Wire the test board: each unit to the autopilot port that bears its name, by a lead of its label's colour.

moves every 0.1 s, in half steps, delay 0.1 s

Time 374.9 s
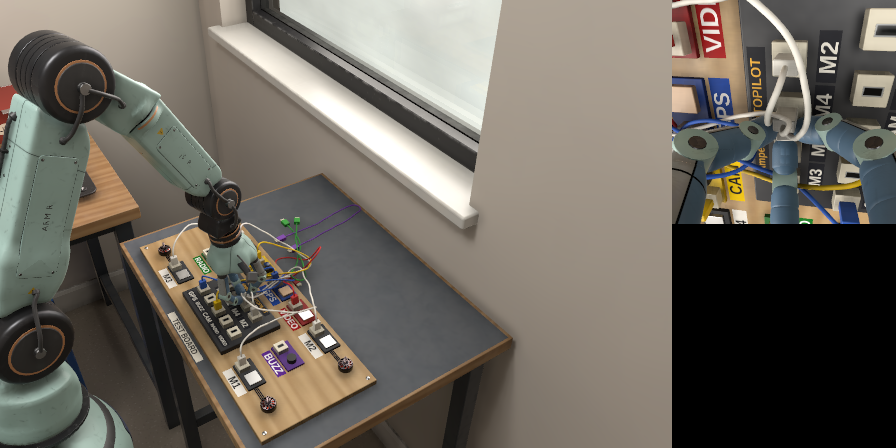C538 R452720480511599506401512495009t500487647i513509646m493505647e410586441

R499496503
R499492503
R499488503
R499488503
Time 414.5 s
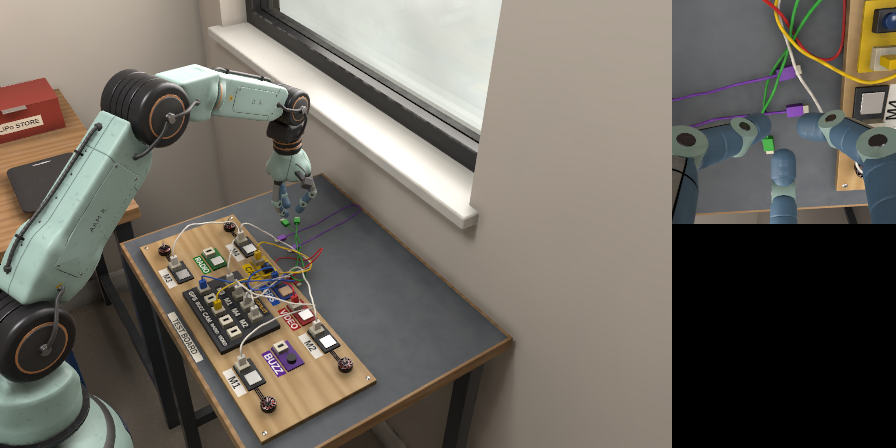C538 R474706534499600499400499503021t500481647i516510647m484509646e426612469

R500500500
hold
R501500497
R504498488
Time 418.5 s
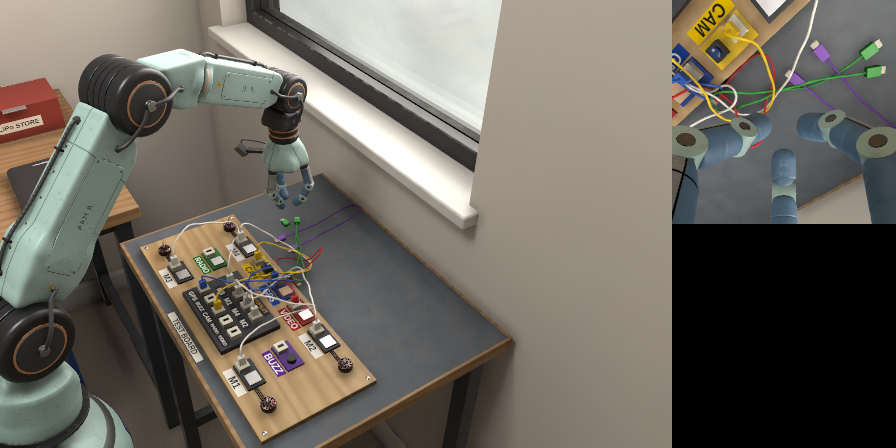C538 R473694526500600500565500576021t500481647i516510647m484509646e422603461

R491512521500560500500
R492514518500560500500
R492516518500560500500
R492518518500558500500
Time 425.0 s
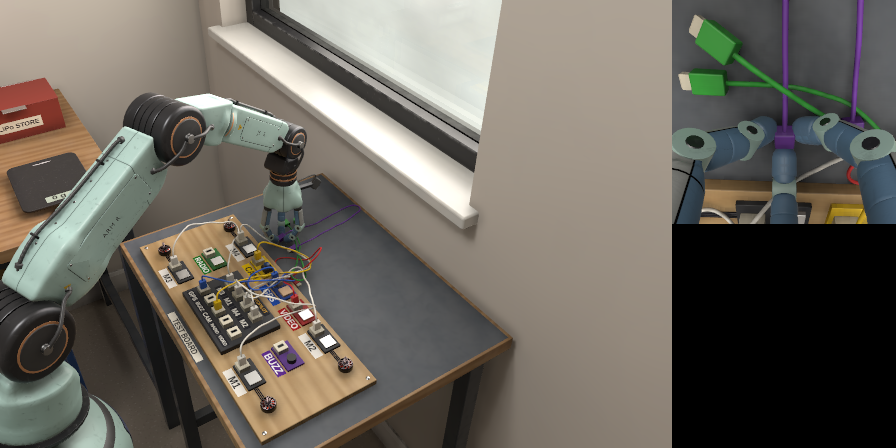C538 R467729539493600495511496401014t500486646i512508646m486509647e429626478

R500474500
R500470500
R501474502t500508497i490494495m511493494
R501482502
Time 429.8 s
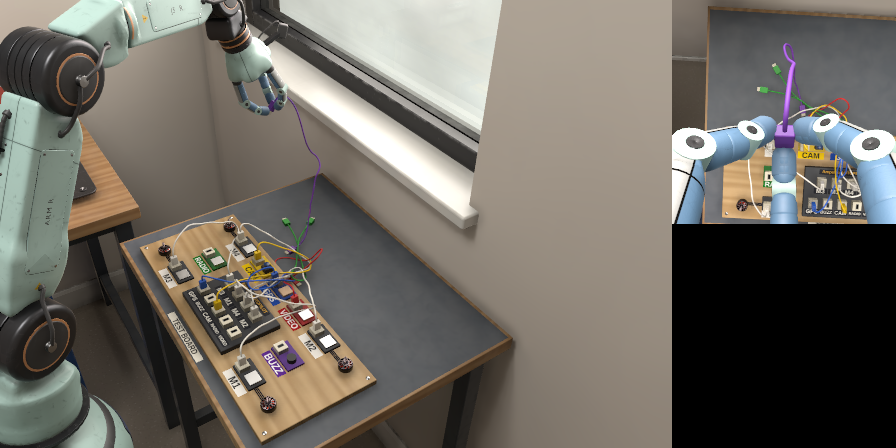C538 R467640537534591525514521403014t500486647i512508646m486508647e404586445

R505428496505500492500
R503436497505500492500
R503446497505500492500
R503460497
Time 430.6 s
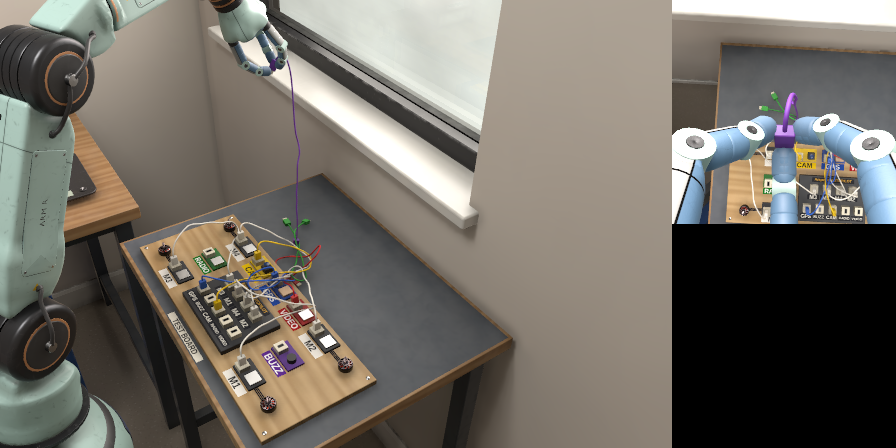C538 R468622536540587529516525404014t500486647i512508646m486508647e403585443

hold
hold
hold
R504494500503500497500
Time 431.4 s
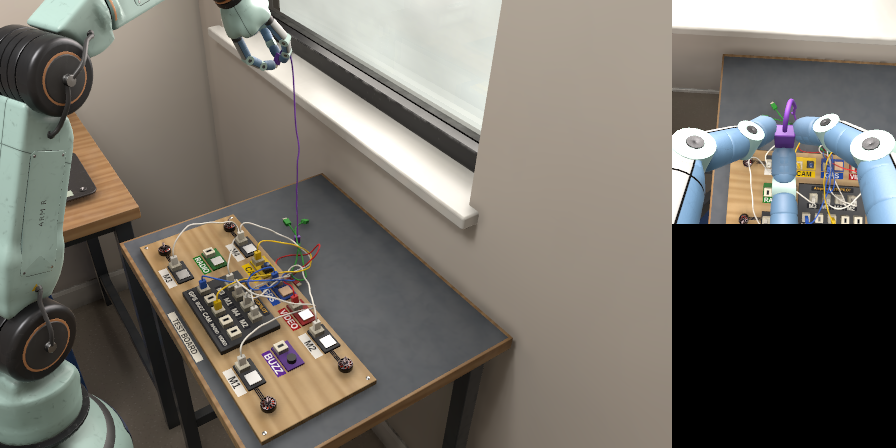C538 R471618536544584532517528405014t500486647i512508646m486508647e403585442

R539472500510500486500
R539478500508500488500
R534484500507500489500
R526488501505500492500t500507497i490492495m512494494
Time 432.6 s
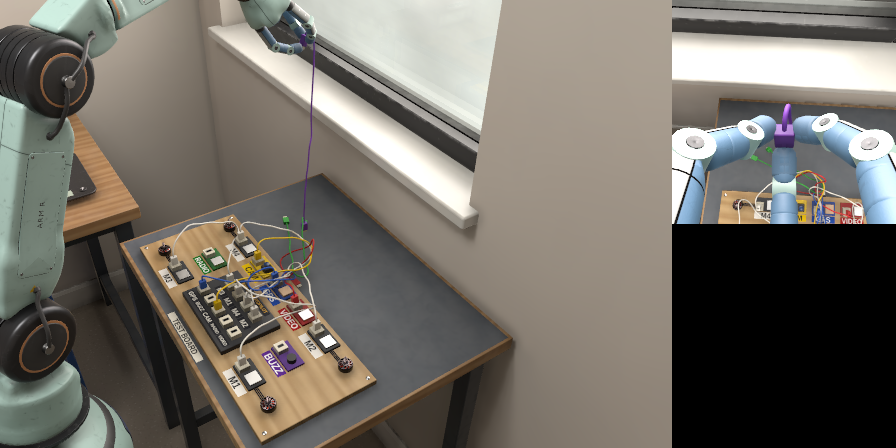C538 R482610537555574540521534408014t500486647i512508647m486508647e403584441

R490476531504500494500
R490472536507500491500
R488472537507500491500
R487472535507500491500
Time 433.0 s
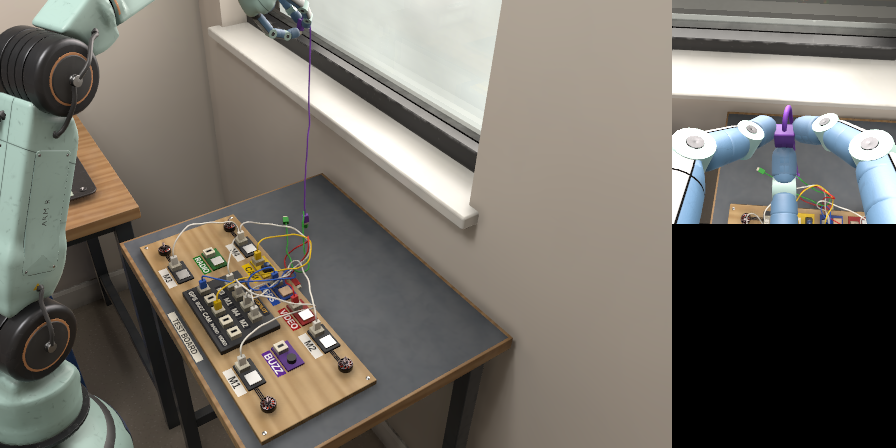C538 R480605544558569543523536410014t500486647i512508647m486508647e404586444

R490472536505500492500
R489474534505500492500
R491480527506500493500
R492484518504500494500t500508496i488493493m513492493
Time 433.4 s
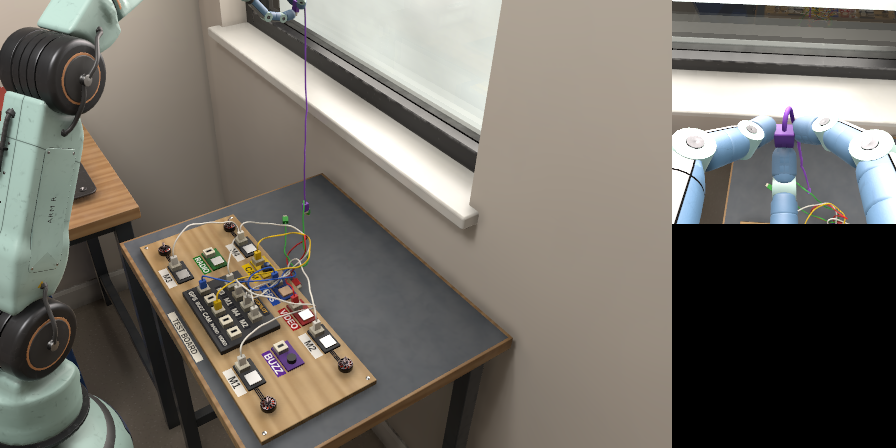C538 R478599552562564545525539411014t500486647i512508647m486508647e404588449

R496492512t500509496i487492492m514491492
R498498507t500511495i485491491m515491491
R501498502502500499500i486491492
hold
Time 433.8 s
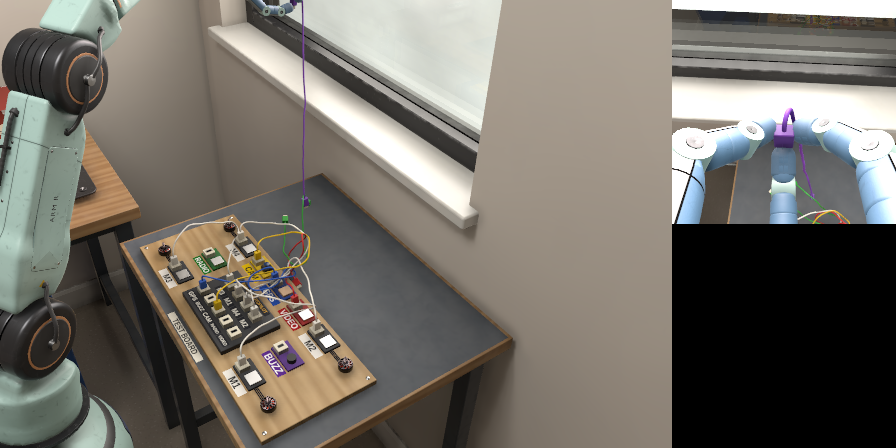C538 R477597554564562546526539412014t500486647i511508646m486508647e404589451

hold
hold
hold
hold
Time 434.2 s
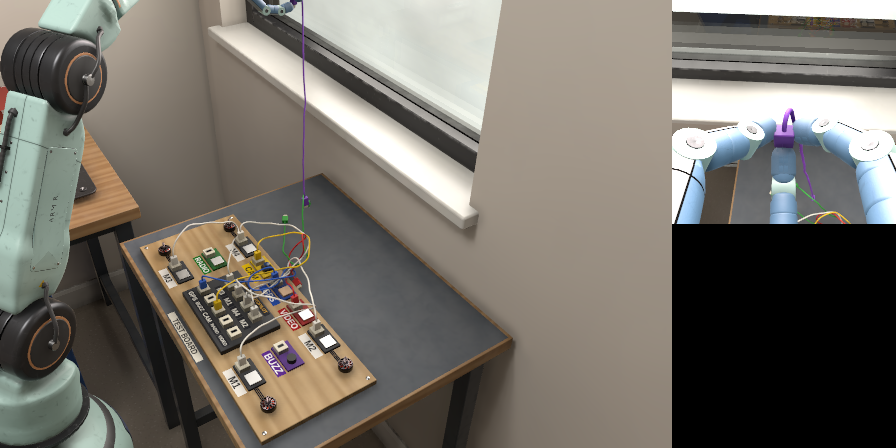C538 R477597554564561547526540412014t500486647i511508646m486508647e404589451

hold
hold
R511506496
R524514489
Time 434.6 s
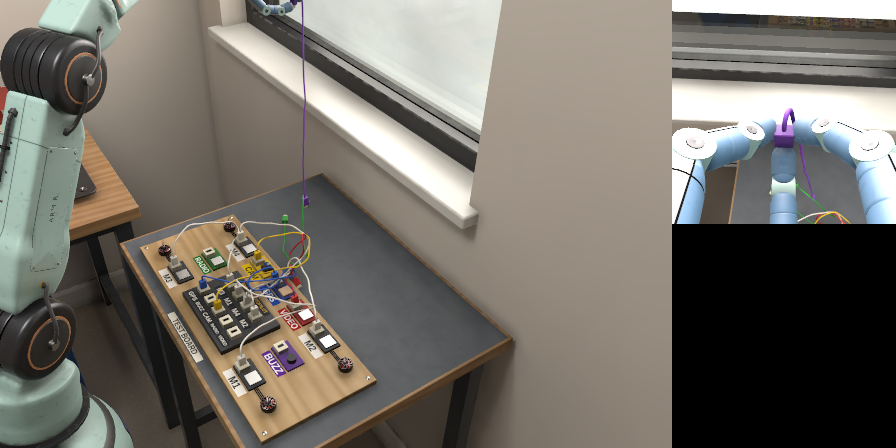C538 R478597554564561547526540412014t500486647i511508646m486508647e404589451

R544526479498500501500
R562534472499500503500
R571542467
R570548465
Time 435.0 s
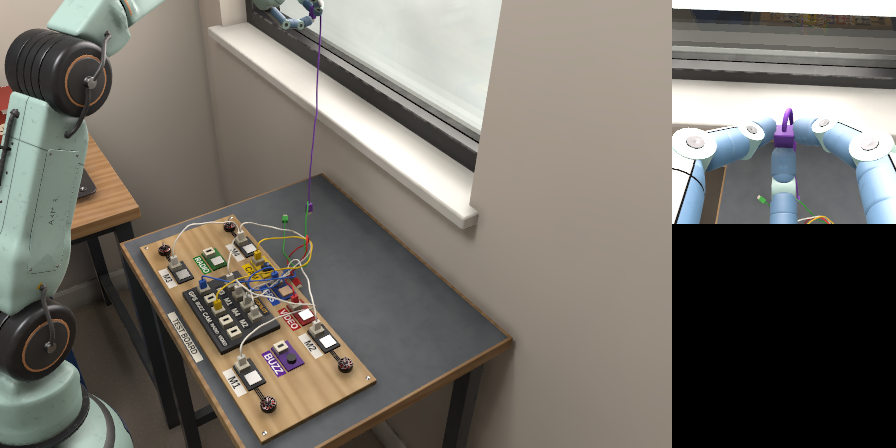C538 R489603549563562546526539412014t500486647i511508646m486508647e406588449

R567548462498500501500
R566550460
R566552460499500503500
R564554459
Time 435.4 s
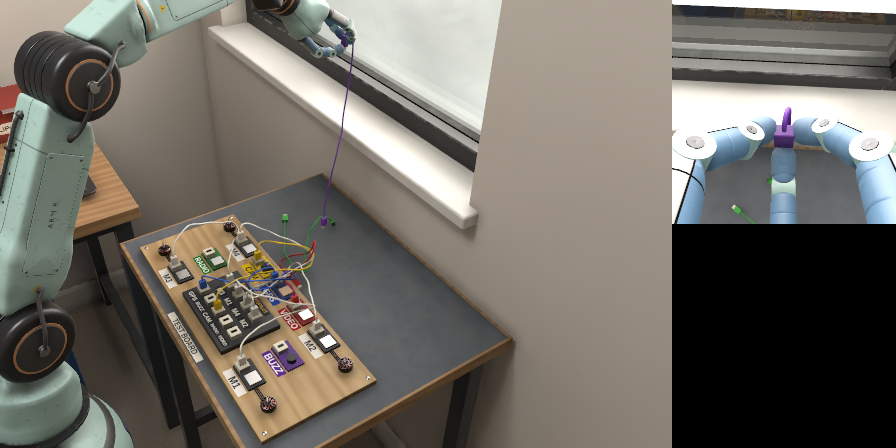C538 R504614541563563546526539411014t500486647i511508646m486508647e410588446

R555550464
R544542470498500501500
R532530477
R520516486
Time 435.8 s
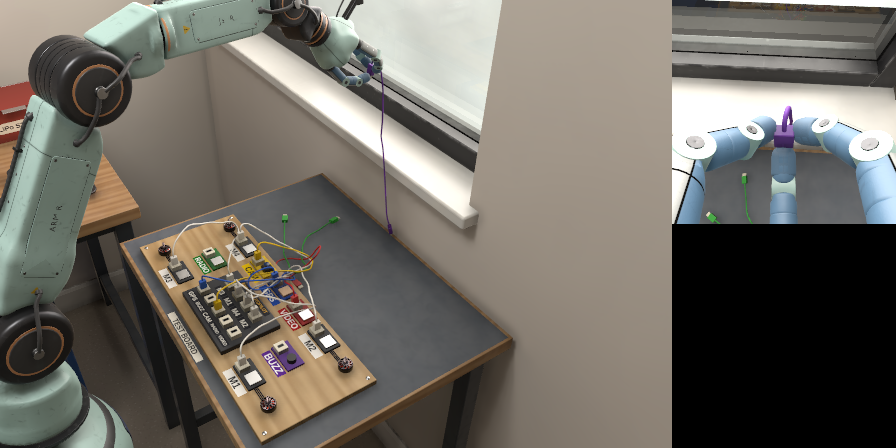C538 R515625533562564545525538411014t500486647i511508646m486508647e414589444

R508508493
hold
hold
Ri487490492
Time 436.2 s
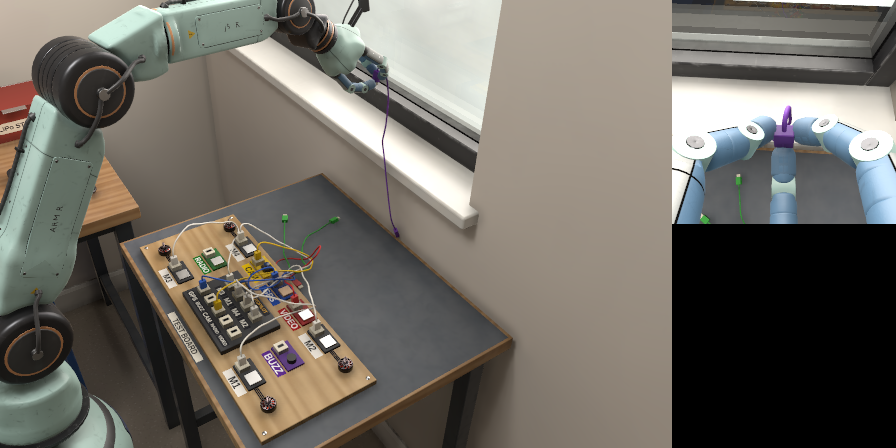C538 R517626532562564545525538411014t500486647i511508646m486508647e415589444

hold
hold
R499488498
R500476494499500503500
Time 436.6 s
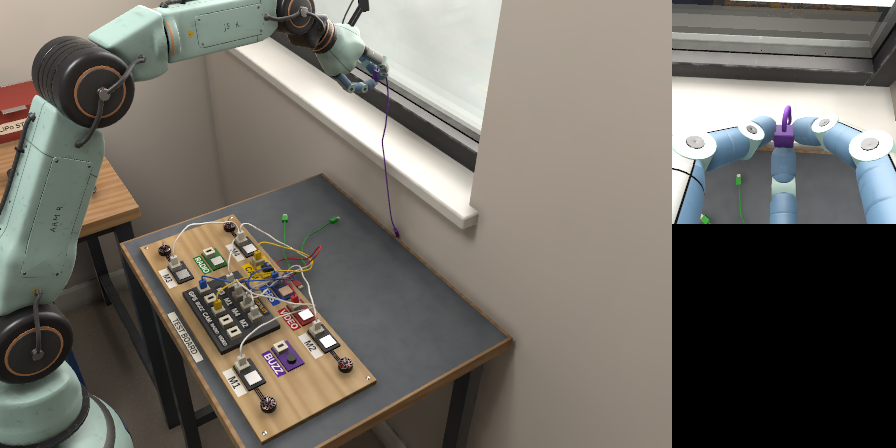C538 R517625532562564545525538411014t500486647i511508646m486508647e415589444

R502466478498500505500
R505462462496500506500
R505478445494500507500
R504500432494500507500
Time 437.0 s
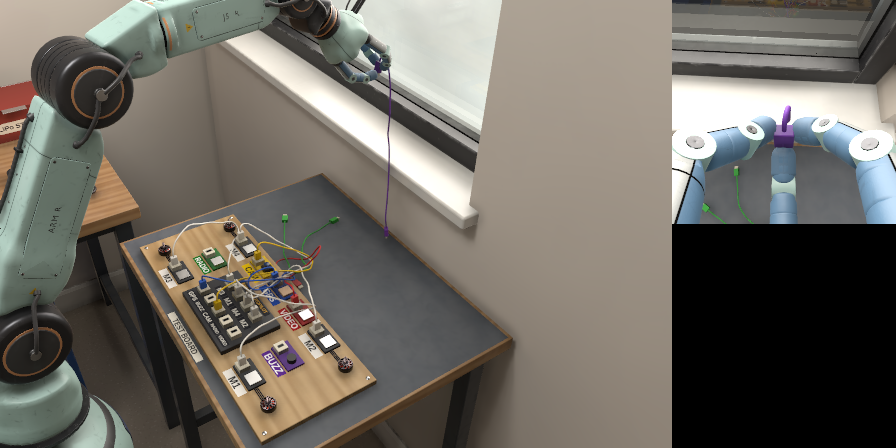C538 R518619526560567544524537410014t500486647i511508646m486508647e415589443

R505514428495500508500
R505518428495500508500
R506520430494500507500
R505518428494500507500
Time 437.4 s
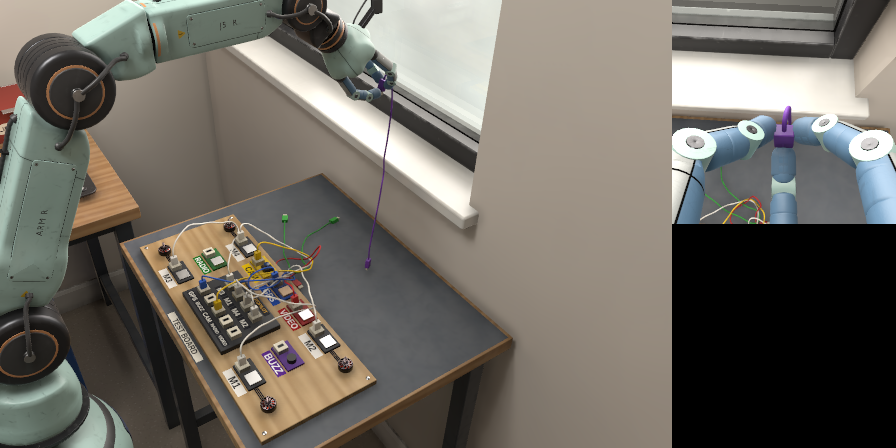C538 R519622510556572541522535409014t500486647i511508646m486508647e413586436

R505516428495500508500
R505512428495502508500
R505510428494502507500
R504510426494500507500
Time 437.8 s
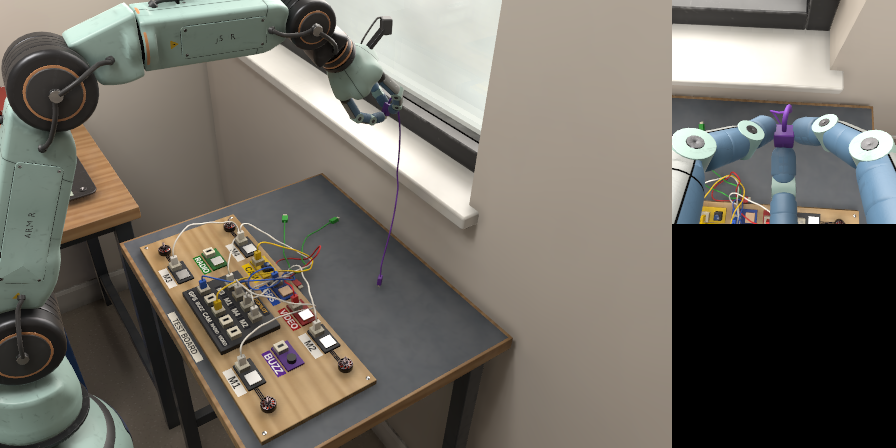C538 R520626492551577538520532407014t500486647i511508646m486508647e410583430

R503510424493500509500
R502508426493500509500
R499508430494500507500
R497508430494500507500
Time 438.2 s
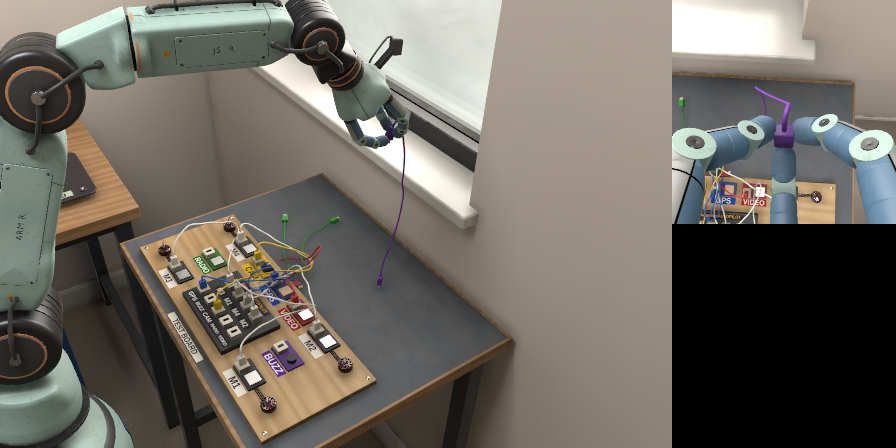C538 R520628476547581534518529406014t500486647i511508646m486508647e408582427

R497508435494500507500
R497508446496500506500
R498506460498502505500
R498502477
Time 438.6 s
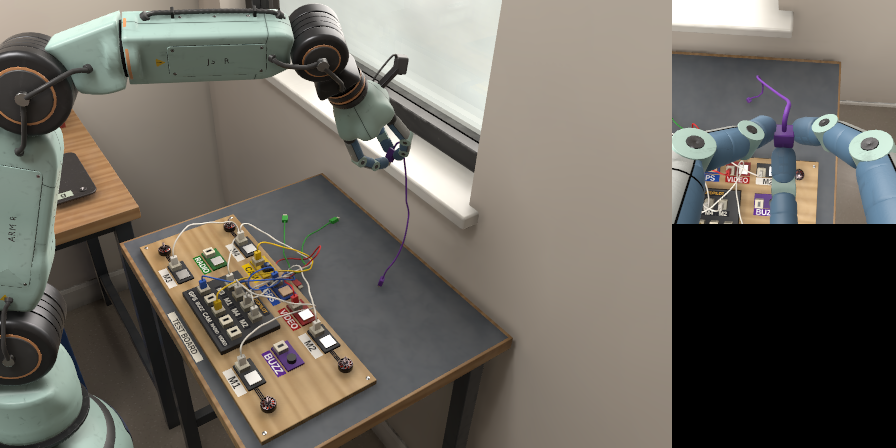C538 R519629463543584532517527405014t500486647i511508646m486508647e408581425

R500502489498500501500
hold
R500500500
hold
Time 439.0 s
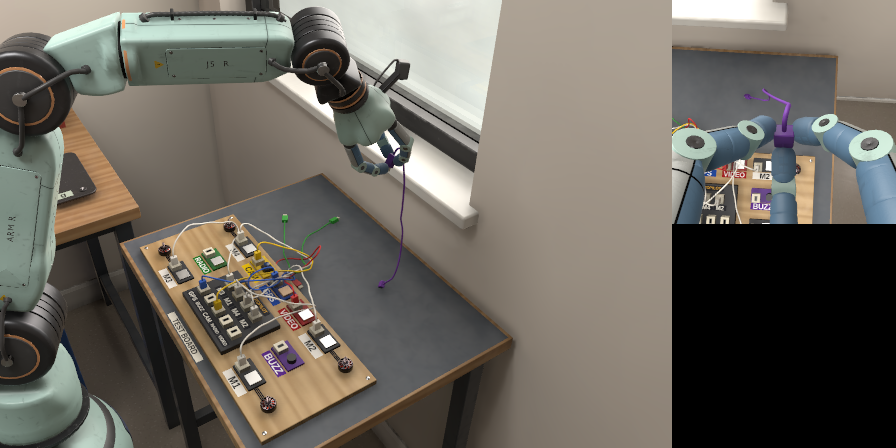C538 R519630462543585531517527405014t500486647i511508646m486508647e408581425

hold
hold
hold
hold
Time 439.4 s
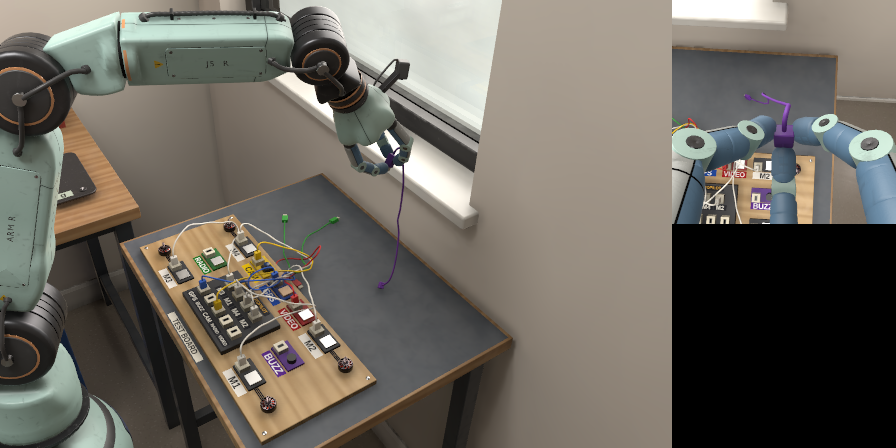C538 R519630462543585531517527405014t500486647i511508646m486508647e407581425

hold
hold
hold
hold
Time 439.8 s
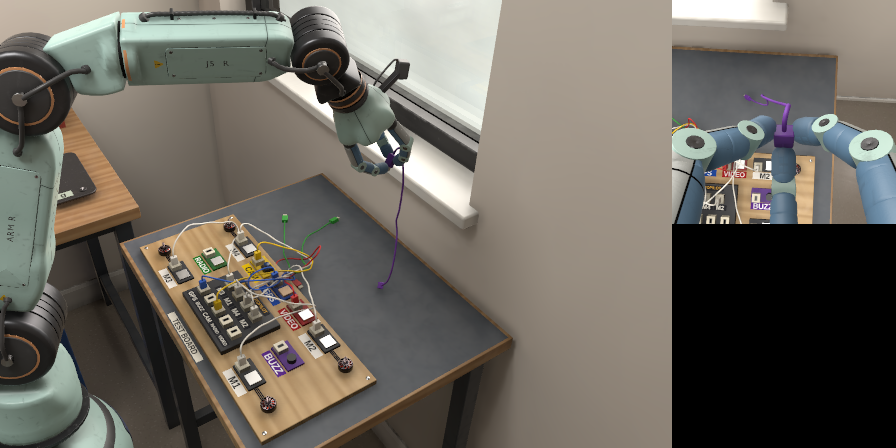C538 R519630462543585531517527405014t500486647i511508646m486508647e407581425

hold
hold
hold
hold
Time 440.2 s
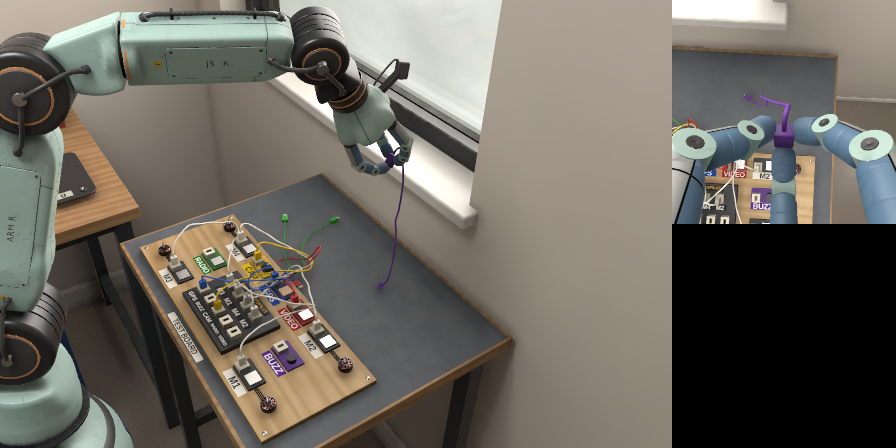C538 R519630462543585531517527405014t500486647i511508646m486508647e407581425

hold
hold
R495514493
R491530486497498503500
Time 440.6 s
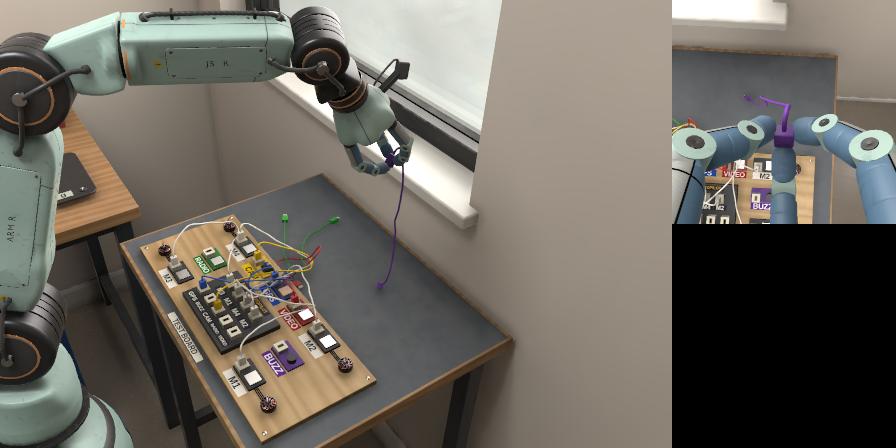C538 R519630462543585531517527405014t500486647i511508646m486508647e407581425

R482548481487482516500
R477564479476466528500
R474572478466458534500
R470574482461454534500
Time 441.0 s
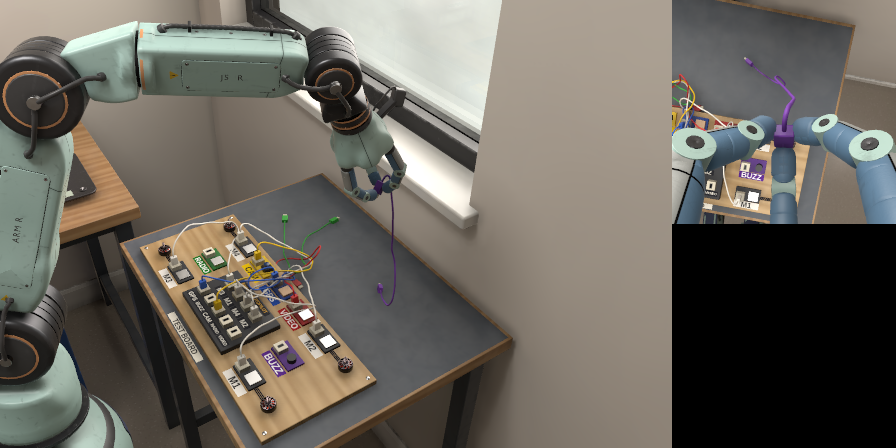C538 R514642457525593526530518406014t500486647i511508646m486508647e411582425

R465576486460454530500
R461576487460454526500
R459576488473454514500
R459576488491454505500
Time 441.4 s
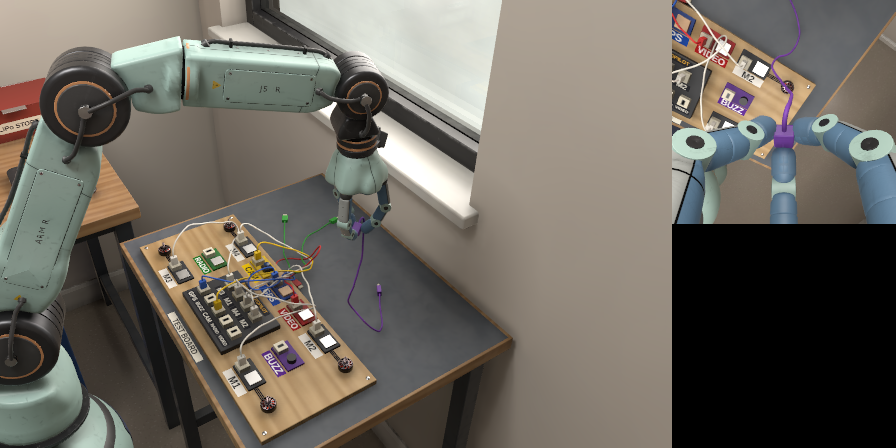C538 R506659453501600501560501420014t500486647i511508646m486508647e422587429

R457574488500454500500
R456574491502454499500
R457574493502454499500
R459574492504454500500
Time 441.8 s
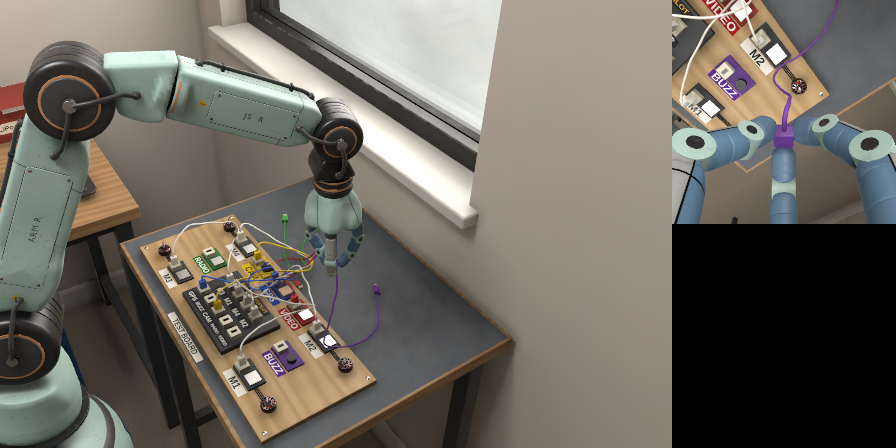C538 R496676451500600500584500446014t500486647i511508646m486508647e417585429

R459574492511454502500
R459576492518454504500i488489492m515490491
R459576494522454507500
R462576495522454507500
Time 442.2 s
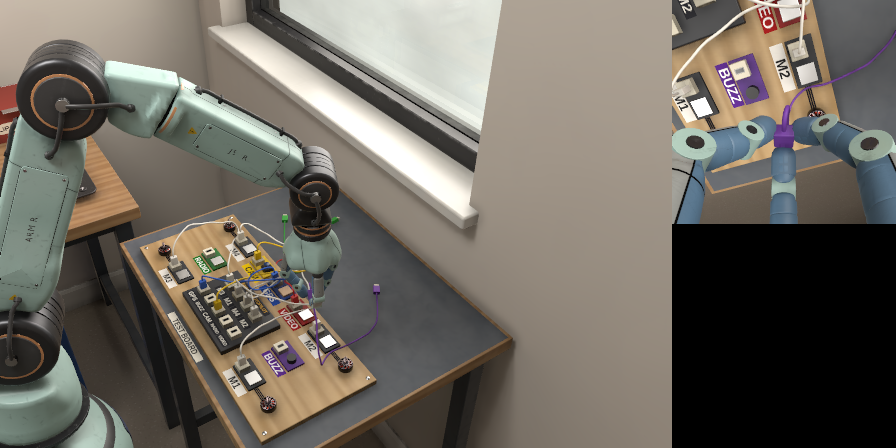C538 R487693449497599510597506478013t500486647i512507646m486508647e416585428

R466570496518460508500
R471562498514468508500
R480546499508482504500
R487530499
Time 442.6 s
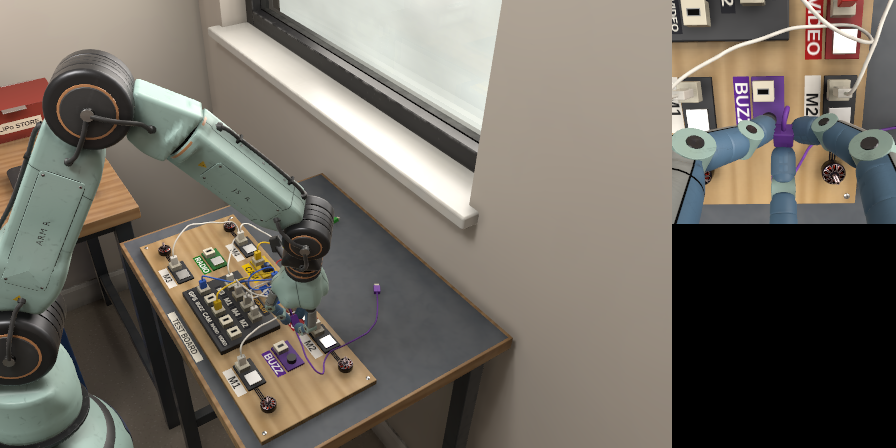C538 R480707449487597520599512506013t500486647i512507646m486508647e423588428

R494514500
R496504501
hold
hold
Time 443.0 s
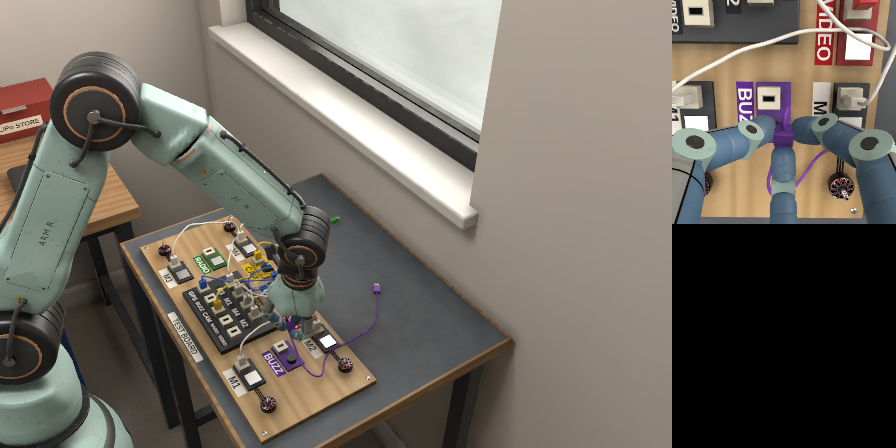C538 R478710449487597520599512507013t500486647i512507646m486508647e425589429

R501498502497492499500
R501498502497482497500
R499496503493466494500
R498494505489454489500
